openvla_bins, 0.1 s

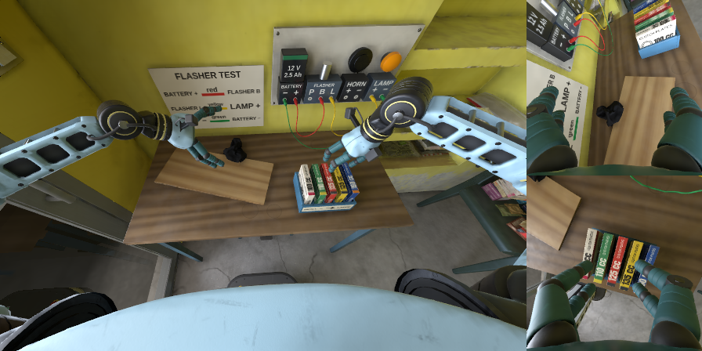R 226 -43 517, -14 40 91, 94 -22 24, 55, tips 18 -36 131, 19 35 131, -19 35 131, -19 -35 131. L -133 -110 509, 68 0 73, 6 100 -6, 112, tips 19 79 124, 19 -78 123, -19 -79 123, -19 79 123. Base. Head -4 56. Camera 619, 0 -55 -83

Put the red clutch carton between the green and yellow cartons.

128 127 125 136 118 123 156 128 127 128 128 130 128 128 130 128 128 126 128 128 128 128 128 128 128 255 128 128 128 128 128 128 128 128 128 128 128 128 128 128 128 128 128
